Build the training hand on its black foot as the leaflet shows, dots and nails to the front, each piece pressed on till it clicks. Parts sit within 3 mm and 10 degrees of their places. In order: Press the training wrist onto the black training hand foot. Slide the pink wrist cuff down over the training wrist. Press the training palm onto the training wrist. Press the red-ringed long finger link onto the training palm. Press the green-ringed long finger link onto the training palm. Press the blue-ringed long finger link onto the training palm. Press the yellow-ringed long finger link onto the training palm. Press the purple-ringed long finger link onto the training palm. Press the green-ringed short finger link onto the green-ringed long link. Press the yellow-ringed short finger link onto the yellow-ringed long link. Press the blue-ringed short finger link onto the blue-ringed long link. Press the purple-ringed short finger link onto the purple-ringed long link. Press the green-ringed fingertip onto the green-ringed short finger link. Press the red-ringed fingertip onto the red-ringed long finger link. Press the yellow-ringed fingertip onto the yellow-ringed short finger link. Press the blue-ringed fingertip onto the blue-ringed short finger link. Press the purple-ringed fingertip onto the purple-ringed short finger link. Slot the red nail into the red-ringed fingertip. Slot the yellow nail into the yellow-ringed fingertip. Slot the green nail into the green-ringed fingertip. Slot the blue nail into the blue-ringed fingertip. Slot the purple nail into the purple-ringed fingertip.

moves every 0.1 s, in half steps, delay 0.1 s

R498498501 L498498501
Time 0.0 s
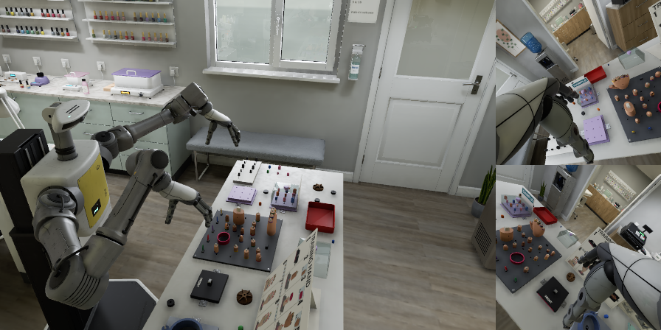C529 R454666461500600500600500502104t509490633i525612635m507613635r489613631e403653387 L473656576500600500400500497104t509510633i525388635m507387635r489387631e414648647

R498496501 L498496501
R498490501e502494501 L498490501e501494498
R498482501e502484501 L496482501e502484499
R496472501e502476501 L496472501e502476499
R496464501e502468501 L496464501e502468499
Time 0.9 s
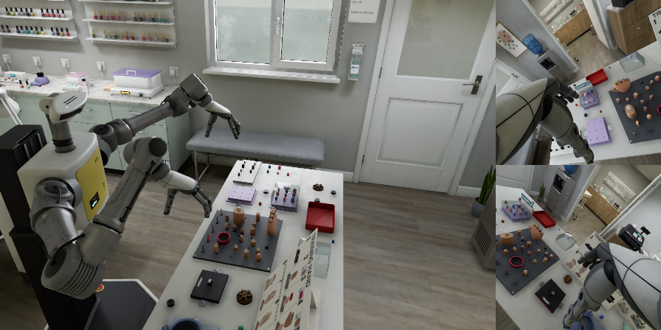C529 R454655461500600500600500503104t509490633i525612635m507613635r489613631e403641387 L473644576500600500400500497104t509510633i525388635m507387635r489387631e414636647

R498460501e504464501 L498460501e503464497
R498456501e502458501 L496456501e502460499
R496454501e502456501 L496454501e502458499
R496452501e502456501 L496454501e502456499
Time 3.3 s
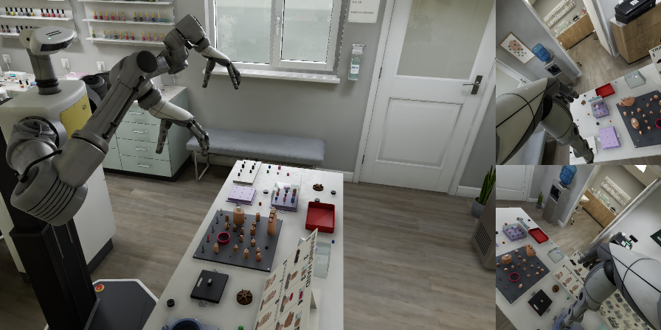C529 R454604461500600500600500503104t509490633i525612635m507613635r489613631e403591387 L473593576500600500400500498104t509510633i525388635m507387635r489387631e414586647

R496462501e502466501 L496462501e503466497
R498462501e504466501 L498462501e504466499
R498468501e502466499 L498466501e502466501
R498476501e502472499 L496476501e501474502
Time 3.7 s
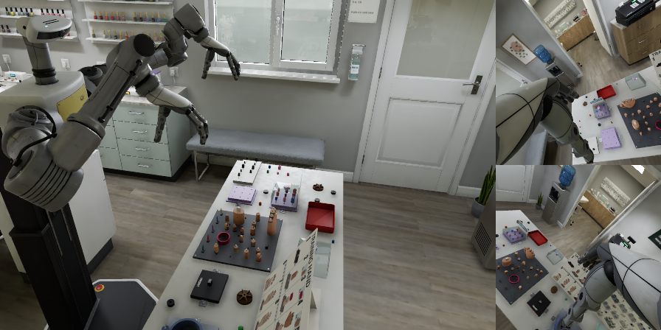C529 R454594461500600500600500502104t509490633i525612635m507613635r489613631e403581387 L473584576500600500400500498104t509510633i525388635m507387635r489387631e414576647

R496484501e502484501 L496484501e502488499
Le501494498
hold
hold
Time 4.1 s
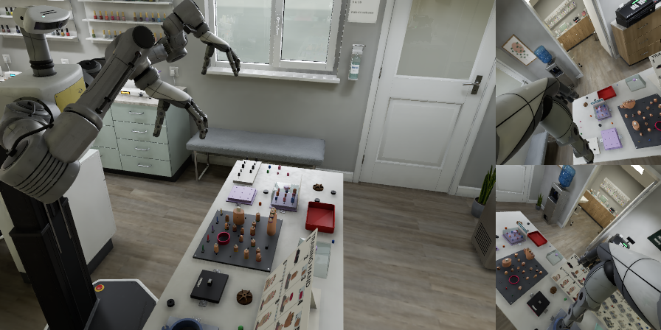C529 R454592461500600500600500502104t509490633i525612635m507613635r489613631e403579387 L473582576500600500400500498104t509510633i525388635m507387635r489387631e414573647

hold
hold
B501499499
B507494491
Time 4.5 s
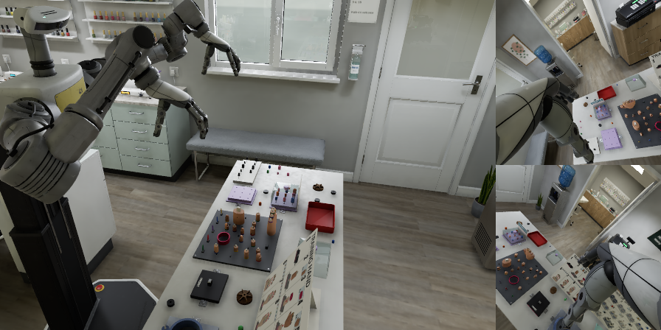C529 R454592461500600500600500502104t509490633i525612635m507613635r489613631e403578387 L473581576500600500400500498104t509510633i525388635m507387635r489387631e414573647

L498498501 B517484477
B528474463
B537466452
B541461446
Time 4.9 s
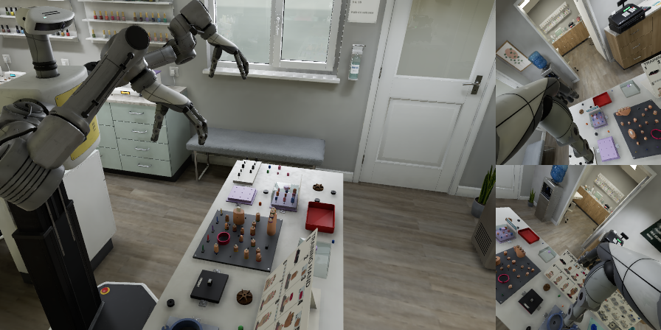C529 R456591446500600499600500495104t509490633i525612635m507613635r489613631e401579377 L484581560500600499400500505104t509510633i525388635m507387635r489387631e428573636

B542460444
B539463448
B532470457
B521480471
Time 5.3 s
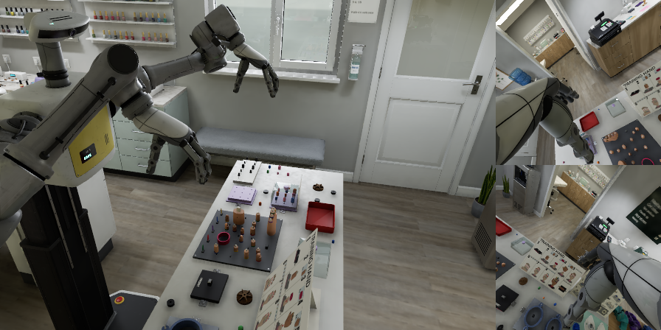C529 R462593407500600501598501480104t509490633i525612635m507613635r489613631e394578351 L506582515499600501402499520104t509510633i525388635m507387635r489387631e460573603

B510490486
hold
hold
hold
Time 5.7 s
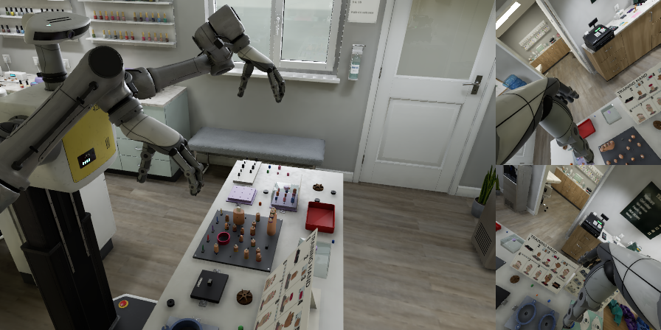C529 R459592401500600500597500476104t509490633i525612635m507613635r489613631e391578342 L508581507500600500403500524104t509510633i525388635m507387635r489387631e470573591

hold
hold
hold
hold
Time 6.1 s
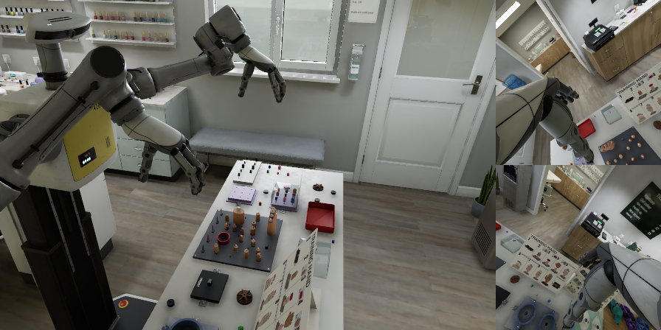C529 R460592400500600500597500476104t509490633i525612635m507613635r489613631e391579342 L509582506500600500403500524104t509510633i525388635m507387635r489387631e470573590

hold
hold
hold
Le499494498
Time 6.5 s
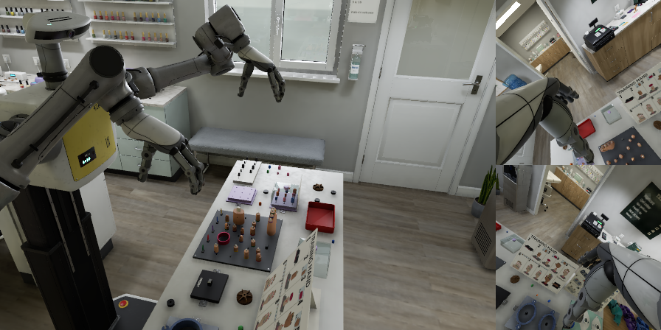C529 R460592401500600500597500476104t509490633i525612635m507613635r489613631e391578342 L508581507500600500403500524104t509510633i525388635m507387635r489387631e470573590

hold
hold
hold
hold
hold
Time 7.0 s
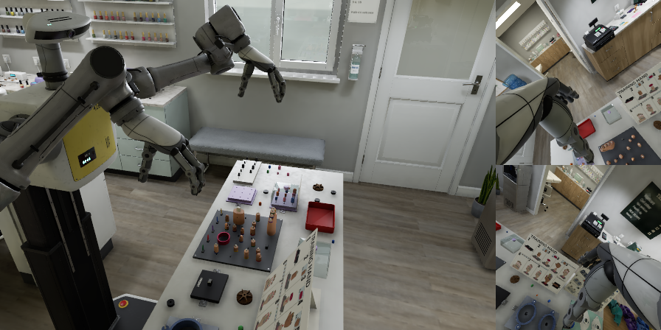C529 R460592400500600500597500476104t509490633i525612635m507613635r489613631e391578342 L508581506500600500403500524104t509510633i525388635m507387635r489387631e470572591

hold
L497498503
hold
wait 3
L496498501r500509501
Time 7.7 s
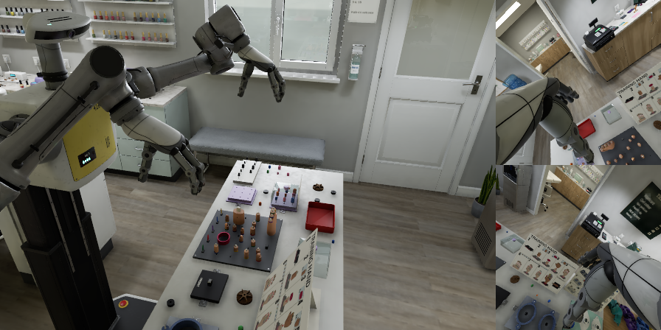C529 R460592400500600500597500476104t509490633i525612635m507613635r489613631e391578342 L508581507500600500403500524104t509510633i525388635m507387635r489387631e469572591

Lr499540495
Li501500500r500566467
Lr500556446
Lr502528451
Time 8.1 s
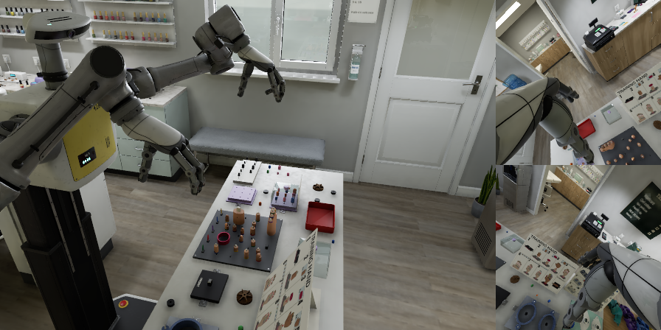C529 R460592400500600500597500476104t509490633i525612635m507613635r489613631e391578342 L508581506500600500403500524104t509510633i526388635m507387635r488452601e469572591

Lr501506474
Lr501502491
Lr500500495
L497502503t501495501i500504501m500503500r500499496e497494503
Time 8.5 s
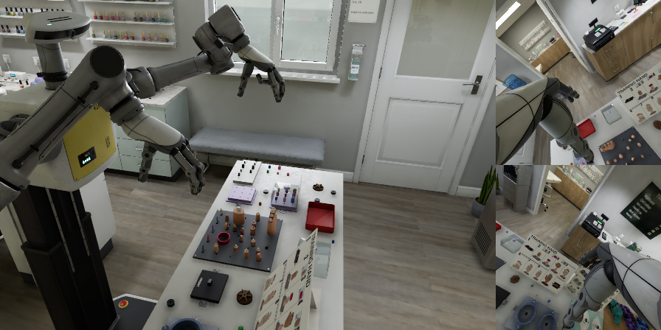C529 R460592400500600500597500476104t509490633i525612635m507613635r489613631e391578342 L508581506500600500403500524104t509510633i526388635m507387635r489458574e469572591

L495508505500496500500t501491501i500508501m500507500e492490510
L493530512500488500500t502489500i500510500m500510500e488492518
L489562520500480500500t502490500i500510500m500511500e488508524
L485588529500472500500t502491500i500509500m500511500
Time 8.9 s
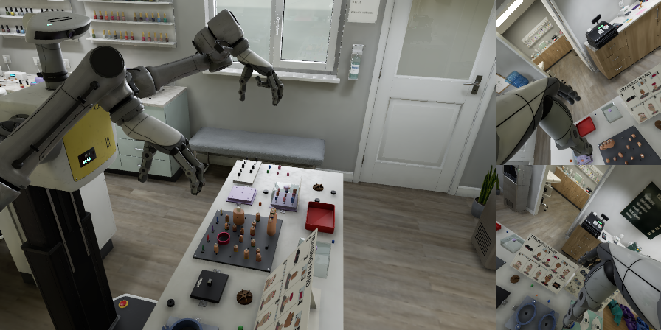C529 R460592400500600500597500476104t509490633i525612635m507613635r489613631e391578342 L508586508500600500402500518087t510500634i526398636m506396635r489457571e468570593

L482604534500466500500t502490500i500510500m500511500
L482610534500464500500t502489500i500510500m500511500
L484612533500464500500t502490500i500510500m500511500
L484610531500464500500t500495500i500501500m500503500e497542511
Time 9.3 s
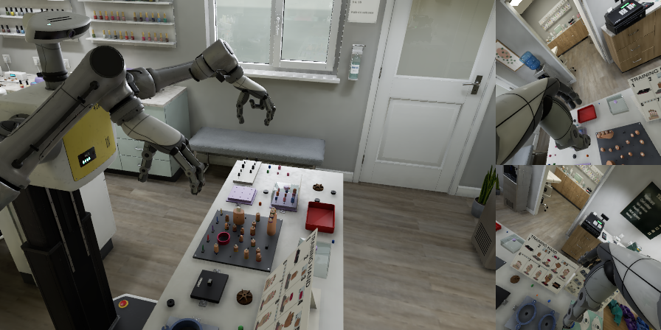C529 R460592401500600500597500476104t509490633i525612635m507613635r489613631e391578342 L504610515500600500400500491058t513486634i526411636m506411635r489457571e466581600

L482610532500464500500t501480497i499509499m500510498r500499498e495530512
L482610534500464500500t500501500i500502500m500502500r500499500e496536509
Re504504501 L480610534500464500500t500496500i500504500m500504500r500500501e501548502
L482610534502464499500t499508501i500499500m500498501e503542497
